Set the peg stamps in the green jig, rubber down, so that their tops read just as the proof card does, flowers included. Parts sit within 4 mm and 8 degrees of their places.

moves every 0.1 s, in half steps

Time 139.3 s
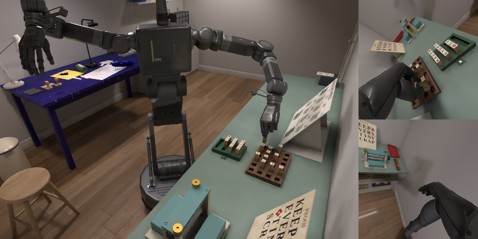C531 R376562451500600500513500401096t515488623i521606624m504606625r487607622l472604602e345541544 L598655467512599491560500580002t515465624i516439625m507456567r490459559l479460553e613584562

L434466497502560502500m500500497l500499498
L408486493502584502500
L392498492502598500500m500499498r500499499l500499499
L386500491502604500500
L384498493502608500500e454544397
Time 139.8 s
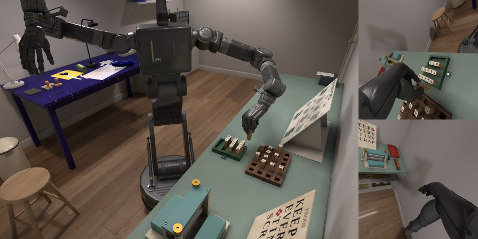C531 R376562451500600500513500401096t515488623i521606624m504606625r487607622l472604602e345541544 L576651465504599487597499524003t515465624i516439625m507455563r490458557l478459551e608593549

L386498493502606502500r500499499e445534391
L392498492502600500500e439526392
L404504494502588500500e435522402
L434516497502562500500e449516431
L463530502500538500500
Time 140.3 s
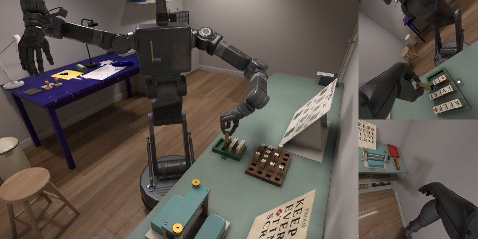C531 R375562451500600500513500401096t515488623i521606624m504606625r487607622l472604602e345541544 L551652463493599489586500449003t515465624i516439625m507455563r490457556l478459551e595600525

L492544511500516500500
L507550519
L513540516
L509522510
L504508503
